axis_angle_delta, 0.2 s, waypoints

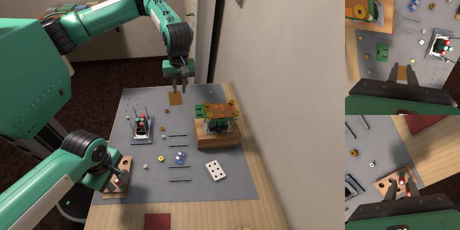R 448 -157 67, 0 0 -100, -6 -100 0, 31. L 585 202 169, -1 0 -100, -97 -26 1, 23. Base. Camera 707 -286 592, -21 63 -75, 97 24 -7

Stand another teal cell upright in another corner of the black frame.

right position: 0.0 0.0 0.0; rotation: 0.38 -0.93 -0.01 0.1; gripper: 0.0
left position: 0.0 0.1 0.0; rotation: 0.84 -0.54 0.04 0.5
base: 0.0 0.0 0.0
